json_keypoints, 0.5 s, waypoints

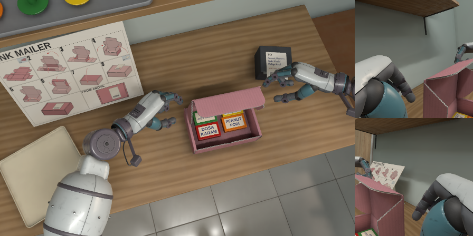R 847 -181 179, 9 63 -77, 77 44 45, 25, tips 21 27 153, 22 89 155, 9 54 93. L 870 143 185, 0 -65 -76, -69 55 -47, 25, tips 22 -27 153, 22 -90 155, 8 -54 93. Camera 619 224 1007, 26 -10 -96, -29 -96 2
{"right": {"points": [835.9, -257.3, 271.2, 829.6, -191.0, 168.9, 864.2, -171.4, 189.2], "thumb": [21.4, 26.6, 153.0], "index": [22.5, 89.3, 154.5], "middle": [8.5, 54.0, 92.6]}, "left": {"points": [870.3, 220.8, 276.0, 855.0, 154.8, 174.5, 885.8, 130.3, 195.6], "thumb": [21.7, -26.8, 153.0], "index": [22.0, -89.7, 154.7], "middle": [8.4, -54.0, 92.8]}}

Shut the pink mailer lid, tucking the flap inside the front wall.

{"right": {"points": [839.9, -225.7, 272.9, 834.3, -157.7, 171.7, 869.7, -139.0, 192.3], "thumb": [21.5, 26.1, 153.0], "index": [22.4, 89.1, 154.5], "middle": [8.5, 54.1, 92.8]}, "left": {"points": [870.7, 188.6, 276.7, 855.8, 120.5, 176.4, 887.5, 96.7, 197.9], "thumb": [21.6, -26.9, 153.0], "index": [22.4, -89.1, 154.8], "middle": [8.4, -54.2, 93.1]}}
